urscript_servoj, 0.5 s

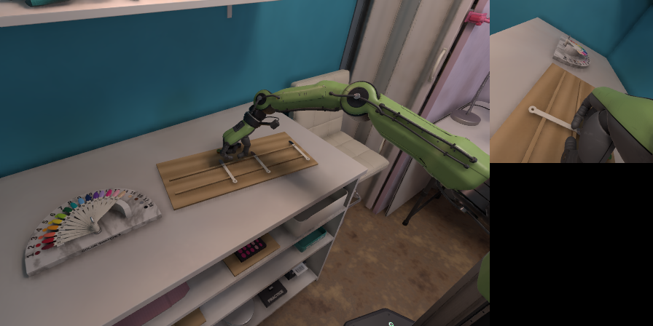R joints -51 113 45 48 114, 482 -658 45, 2 4 -100, 100 2 2, 6, tips 17 32 107, 18 62 108, 6 43 74, -10 40 66. Torso joints 554. Base. Camera 707 69 659, -26 -72 -64, -95 30 4
servoj([-0.8829, 1.9800, 0.7866, 0.8368, 1.9868])
rq_move(239)
set_thumb([0.017, 0.032, 0.107])
set_index([0.018, 0.062, 0.108])
set_middle([0.006, 0.043, 0.074])
set_ring([-0.010, 0.040, 0.066])
set_torso([0.554])
set_base([0.000, 0.000, 0.0000])

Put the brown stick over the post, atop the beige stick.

servoj([-0.8894, 1.9846, 0.7871, 0.8322, 1.9911])
rq_move(240)
set_base([-0.095, 0.000, 0.0035])
